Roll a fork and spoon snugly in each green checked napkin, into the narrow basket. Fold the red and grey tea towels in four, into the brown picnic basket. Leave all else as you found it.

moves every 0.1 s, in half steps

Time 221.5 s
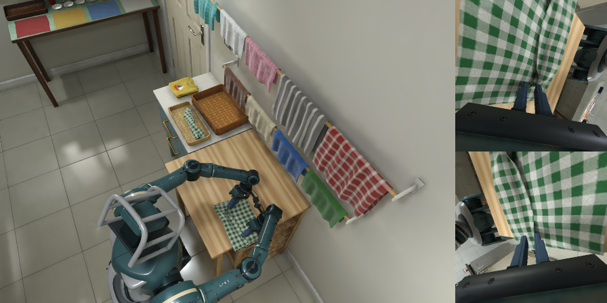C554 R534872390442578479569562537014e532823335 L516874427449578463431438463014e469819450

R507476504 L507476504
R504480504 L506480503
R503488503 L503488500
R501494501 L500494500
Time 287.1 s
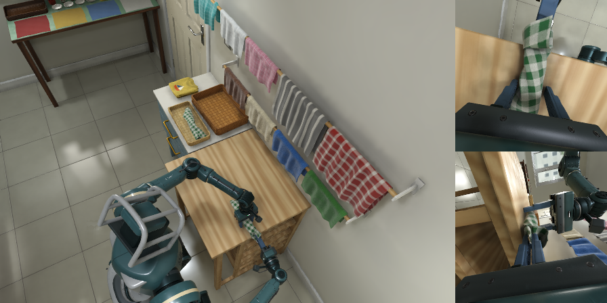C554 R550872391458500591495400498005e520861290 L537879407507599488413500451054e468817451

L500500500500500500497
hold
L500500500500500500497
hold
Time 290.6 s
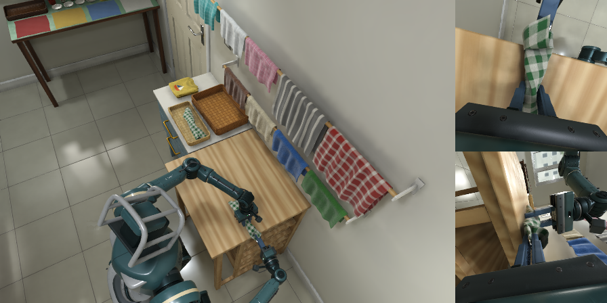C554 R550872391458500591495400498005e520861289 L537879407507599488413500451023e468817451

R501500499500500500510
R501500499500500500503
R501500499500500500504
hold
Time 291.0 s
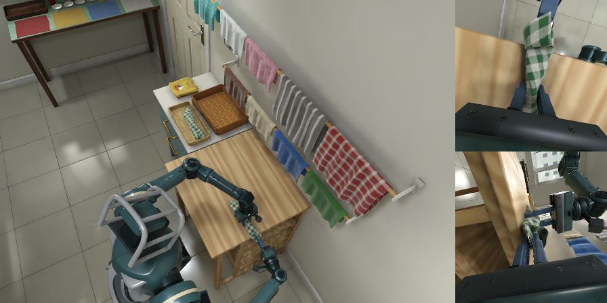C554 R550872391458500591495400498013e520861289 L537879407507599488413500451022e468817451

hold
hold
hold
R500500497
R503500494
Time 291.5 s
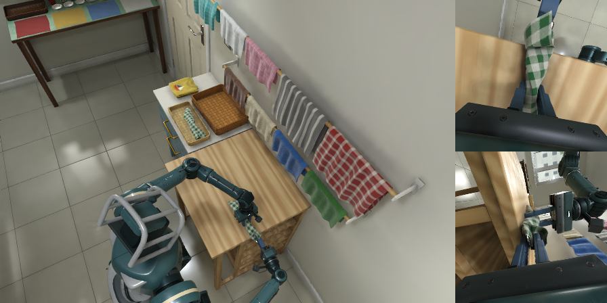C554 R550872391458500591495400498013e520861289 L537879407507599488413500451022e468817451

R504500490
R507500487
R507500484
R508500483
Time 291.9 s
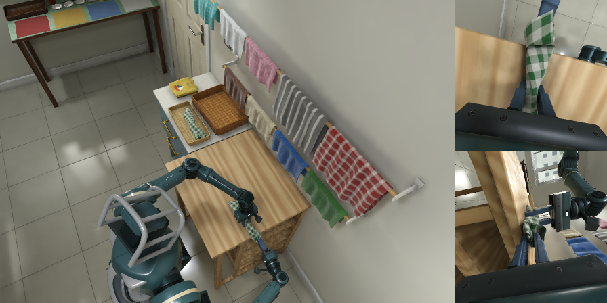C554 R552872388458500591495400498013e520861288 L537879407507599488413500451022e468817451

R509500481e505492489
R511500480
R509500479
R511500477
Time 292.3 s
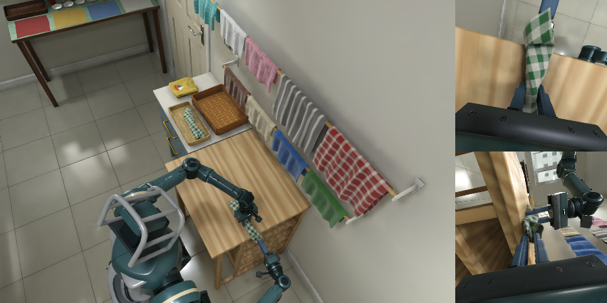C554 R554872383458500591495400498013e521859285 L537879407507599488413500451022e468817451

R513500474
R515500470
R516500466
R515500467
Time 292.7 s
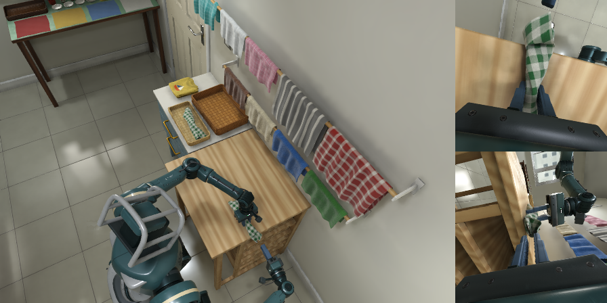C554 R557872377458500591495400498013e521858283 L537879407507599488413500451022e468817451

R511500474
R507500484
hold
hold
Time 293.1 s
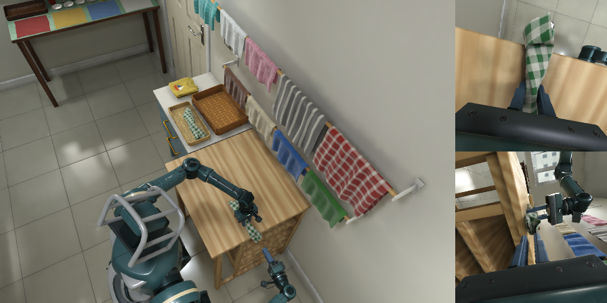C554 R558872374458500591495400498013e521858281 L537879407507599488413500451022e468817451

hold
R499498499505496486503 L500498500
R497496497511492471505 L500496500
R497492497513492466500 L500494500
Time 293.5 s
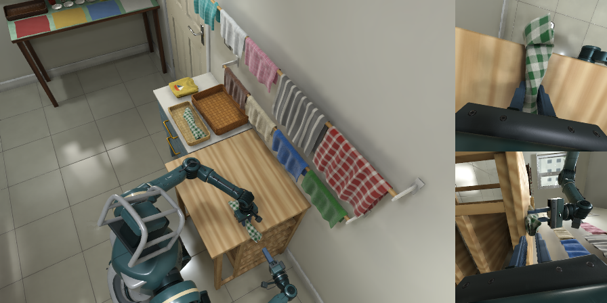C554 R558872374455502589482402493018e522857282 L537878407507599488413500451022e468817451

R494488497513492463500 L500492500
R494484495513492463500 L500488500
R494484492513492463505 L499486501
R494482492513492466500 L499486501
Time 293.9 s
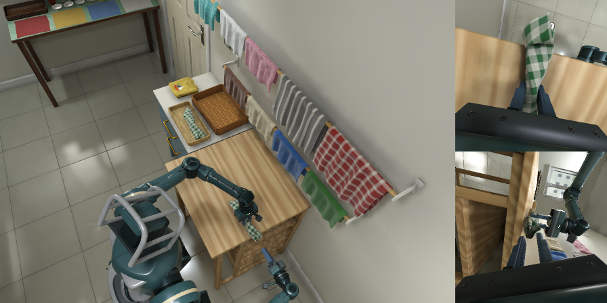C554 R557869372451506587457412482023e522857281 L537876407507599488413500451022e468816452

R493480493513490466500 L500486500
R494480492512490464500 L500484500
R493480490513492463505 L500484500
R494480489513492463500 L499484501
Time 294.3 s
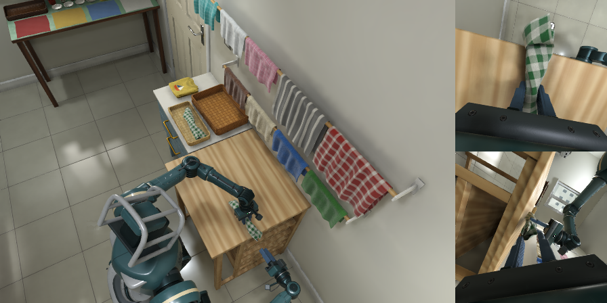C554 R555864370448511585437428471028e523855280 L537873407507599488413500451022e468815452

R494482492513492466500 L499484501e501486501
R496482493513492466500 L500484503
R496486493512490464505 L500486503
R498488493513490466500 L499488501
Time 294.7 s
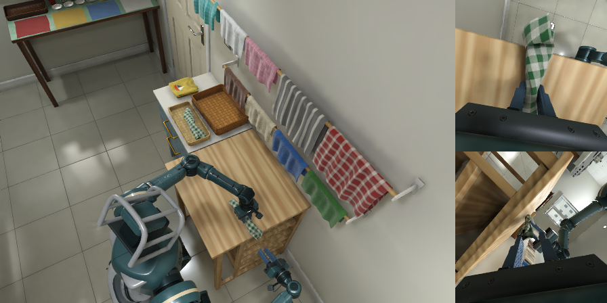C554 R554861369446518582423450461033e523854278 L537870408507599488413500451022e468812453

R500488494512488467500e508488497 L499488501
R498490493512488467500e508488497 L497488503
R498490493512488467505e507490498 L496488504
R498492493513488468500 L496488504
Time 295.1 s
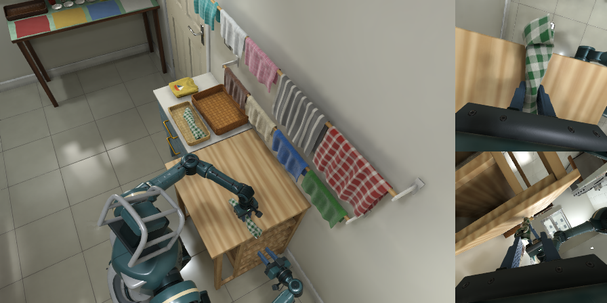C554 R554859367444524580417473450038e525852277 L536868409507599488413500451022e467811453

R500490494513488468503 L496488504
R501490493512488467500 L495488506
R501492493512488467503 L493488507
R501492493512488467500 L493488507
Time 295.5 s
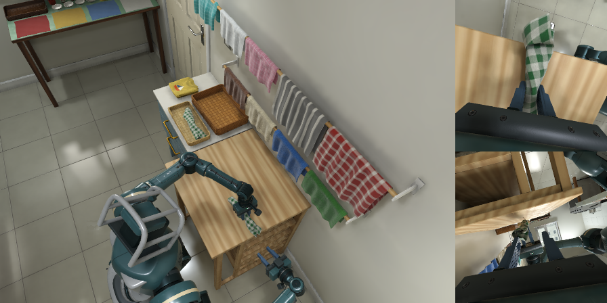C554 R554857366444529577418495443044e526851277 L535865410507599488413500451022e466810454

R501492493513488468500 L493488507
R501492493512488470500 L490488507
R501494493510488469505 L490488507
R501494496512488467500 L492488509
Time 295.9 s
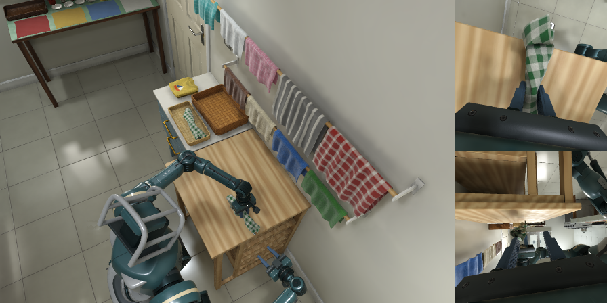C554 R554856364445537575427522436049e527850277 L533863412507599488413500451022e465809456

R501494496512488467503 L490488510
R500492494513488468500 L490490510
R501492493513488468503 L490490507
R503494494512488467500 L490490507
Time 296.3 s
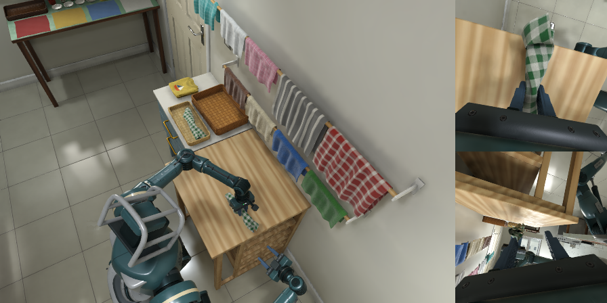C554 R554854363448543574441544433055e527849276 L531860413507599488413500451022e463808458

R501496496512490467500 L490490510
R500494497513488468500 L490490510
R500496497513488468505 L490490510
R500494497512488467500 L490490510
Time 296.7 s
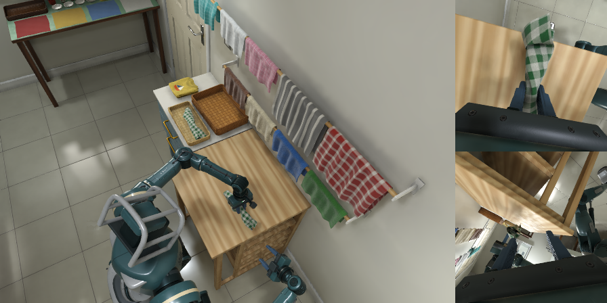C554 R554853363453548574459563434060e526848274 L529858416507599488413500451022e460807460

R498496496512488467503 L489492509
R496496496509482470500 L489492509
R496496496506478473500 L490492510
R494496497503476473500 L490492510
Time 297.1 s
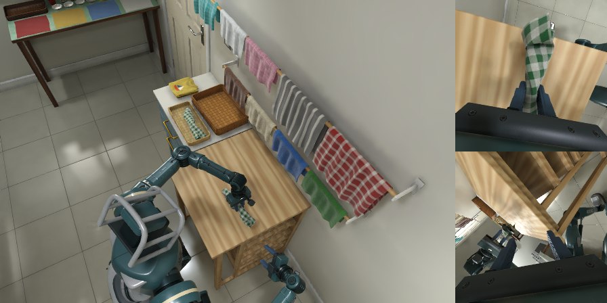C554 R554852362454554571484573434063e527848274 L527857418507599488413500451022e458807462

R493498496503474473505 L489492509
R493496496503474473500 L489492509
R490496496503474473503 L489492509
R490496496505476472500 L489492509499502501500
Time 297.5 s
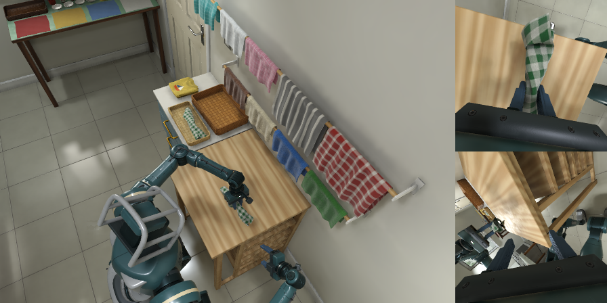C554 R552852361453562563511575435071e529846275 L524855419507599488413500452022e456806463

R490496496505474472503 L488492510
R490496496505474472500 L489492512
R491496497503474473500 L488492510e487490507
R490498496503476473500 L488492510
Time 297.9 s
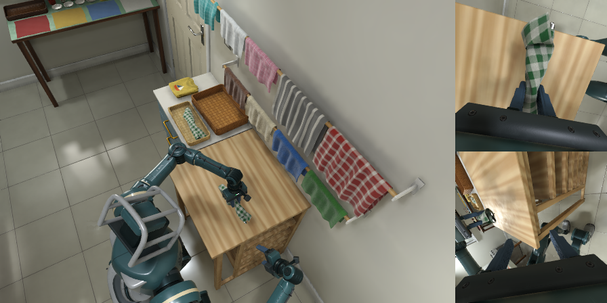C554 R550851360456569557539572442074e530844276 L522853422506599487412499452022e453805465

R489498497503474473505 L486494512
R489496497505474472500 L486494512
R489496497505474472503 L486494512
R489498495503476473500 L485494513
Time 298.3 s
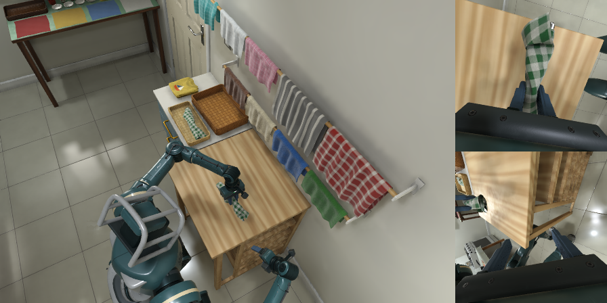C554 R547851360461576551563563454082e531843276 L519852424506599487412499452022e450805467

R489498497503476473503 L485494513
R489498497505474472500 L485494513
R489500497503474473500 L485494513500502500500
R489500497503474473500 L485496516
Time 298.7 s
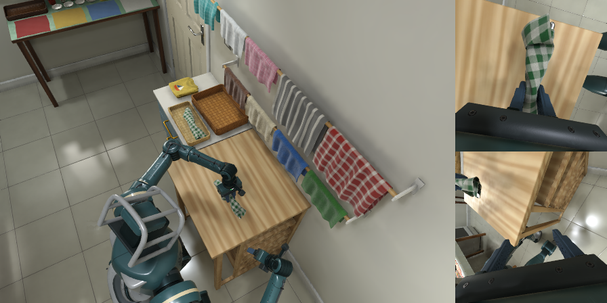C554 R545851359468583546581549469085e531842276 L516851427506599487412500453022e446804469

R487500499506474473505 L484496517
R487498499505474472500 L482496516
R487500499502476474503 L482496516
R486502498497472477500 L481496520
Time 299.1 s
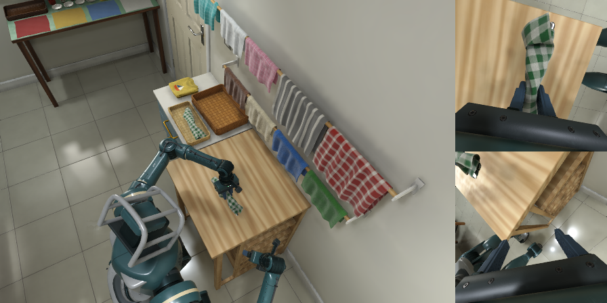C554 R542851359476587543594532487093e531841275 L512850431506599487412500453022e442804471

R480506495488470481504e513480507 L478498526
R477508495484470482500e517470508 L473498532
R474510495484470482503e518464504 L470498538
R473514497485468483500e518460504 L469496539
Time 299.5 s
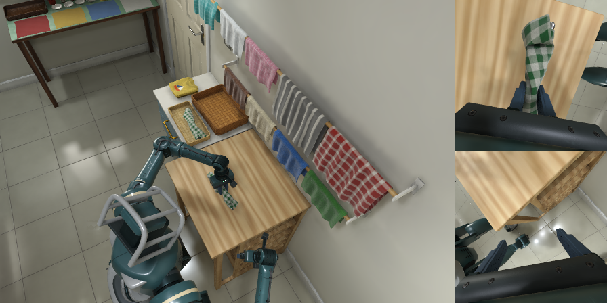C554 R537853358481594528598518506100e534836276 L506850438506599487412500453022e435805473

R472516495485468483503e517464508 L467496541
R473514497484470482500e516470512 L467498541
R476514496484470482504e516468521 L467498541
R479512496484470482500e516466521 L471498533
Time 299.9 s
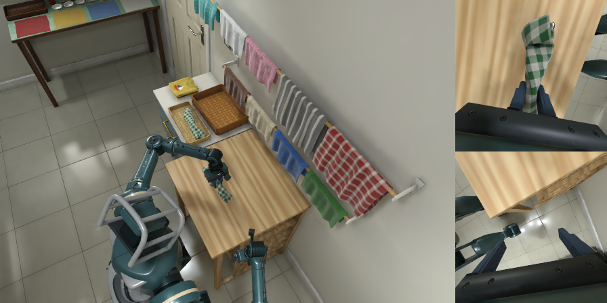C554 R532856357488598515597509524107e538828279 L500849446506599487412500453022e426805476

R482512496484468482503e516464521 L477498528501500501500
R487508496484468482500e515464525 L484498520
R494504497484472485500e513464524 L489498514
R500502497491482492500 L496500507
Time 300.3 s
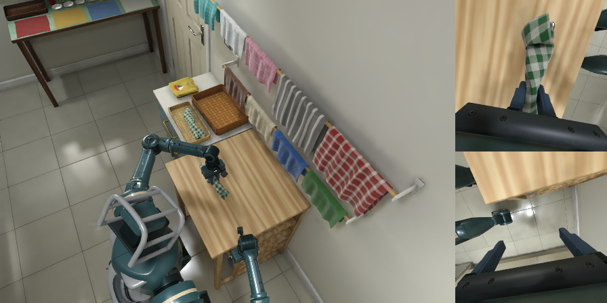C554 R529858356499600500589501546110e541821284 L496849450506599488412499453022e421805476

R501500499497494497500
L500500500
hold
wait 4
B500501500
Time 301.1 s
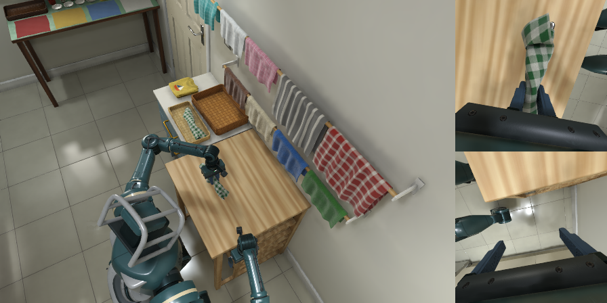C554 R530858356500600500588500547110e541820284 L496849451506599488412499453022e421805476

B500503500
B500505500
B500506500
B500507500
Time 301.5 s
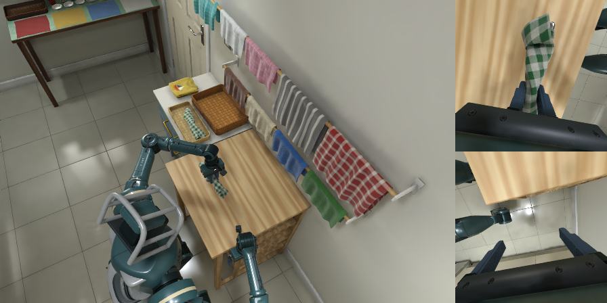C554 R529858358500600500588500547110e540820286 L495849452506599488412499453022e420805478

B500508500
B500509500
B500510500
B500510500
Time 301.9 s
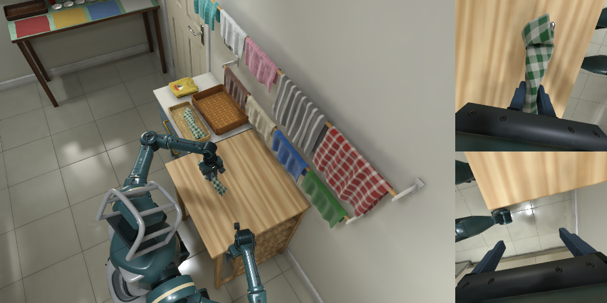C554 R527858361500600500588500547110e539820289 L493849456506599488412499453022e418805481

B500510500
B500510500
B500511500
B500510500
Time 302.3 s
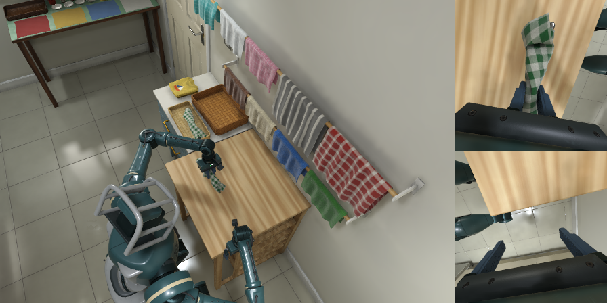C554 R525858365500600500588500547110e536820293 L491849460506599488412499453022e416805485

B500509500
B500508500
B500507500
B500506500
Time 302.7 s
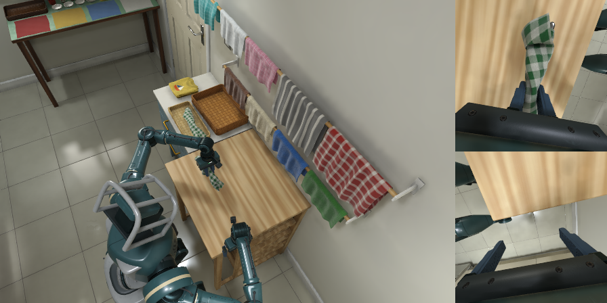C554 R523858368500600500588500547110e535820296 L489849463506599488412499453022e414805488

B500504500
B500502500
hold
B500501500
B500502500
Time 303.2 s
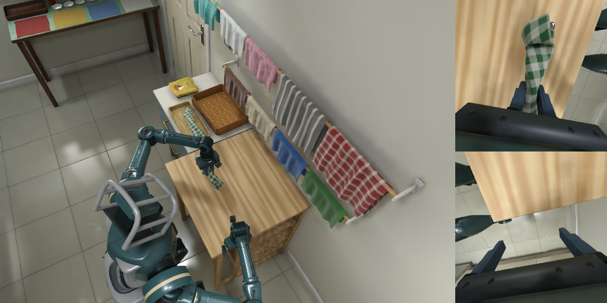C554 R523858369500600500588500547110e534820297 L489849463506599488412499453022e414805489

B500504500
B500505500
B500507500
B500508501
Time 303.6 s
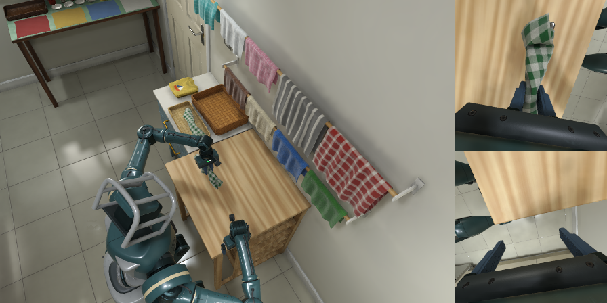C554 R522858371500600500588500547110e533820299 L488849465506599488412499453022e413805491

B500509501
B500509500
B500510499
B500510500
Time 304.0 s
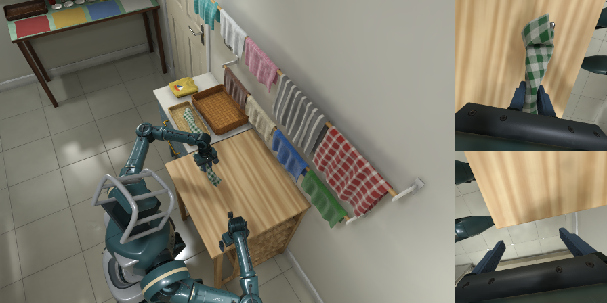C554 R520858374500600500588500547110e531820303 L486849469506599488412499453022e411805495

B500510500
B500510500
B500510500
B500510500
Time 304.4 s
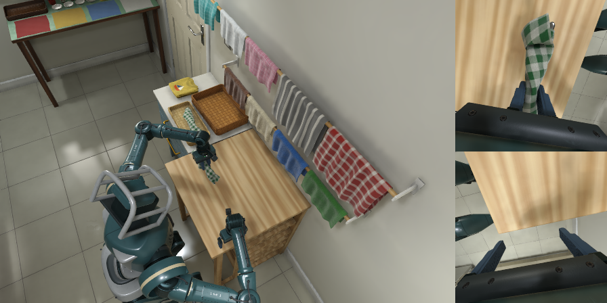C554 R518858378500600500588500547110e529820306 L484849472506599488412499453022e409805498

B500509500
B500508500
B500507500
B500505500
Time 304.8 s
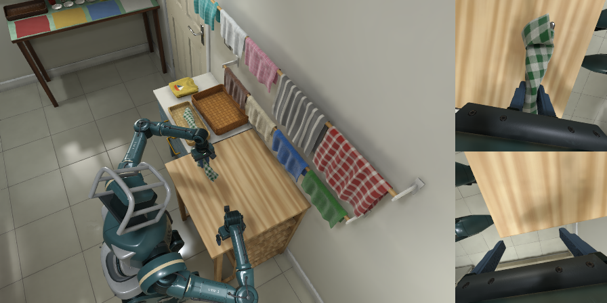C554 R516858381500600500588500547110e528820310 L482849476506599488412499453022e407805502

B500504500
hold
hold
B500501500
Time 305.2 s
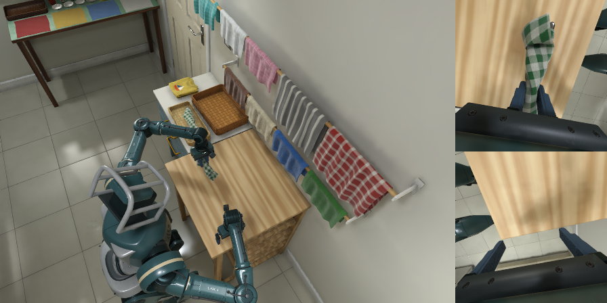C554 R516858382500600500588500547110e527820310 L482849477506599488412499453022e407805502

B500502500
B500504500
B500506501
B500507500
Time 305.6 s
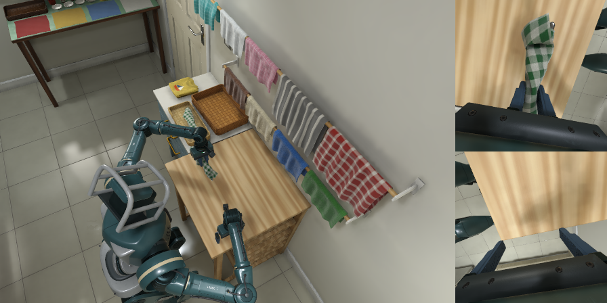C554 R515858384500600500588500547110e527820312 L481849478506599488412499453022e406805504

B500508500
B500509500
B500510500
B500510500
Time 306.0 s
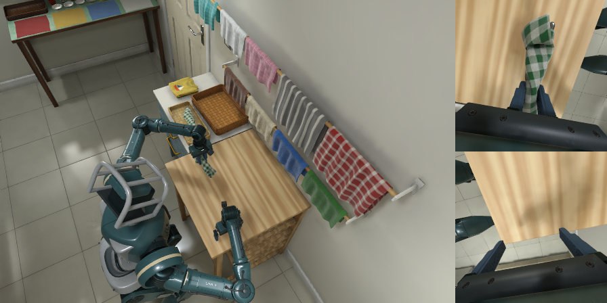C554 R513858387500600500588500547110e525820315 L479849481506599488412499453022e404805507

B500510500
B500510500
B500510500
B500510500
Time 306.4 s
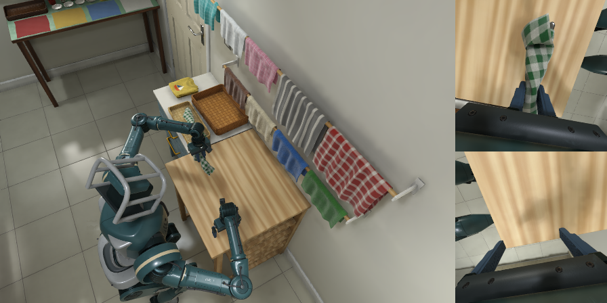C554 R511858391500600500588500547110e523820319 L477849485506599488412499453022e402805511

B500510500
B500509500
B500507500
B500505500
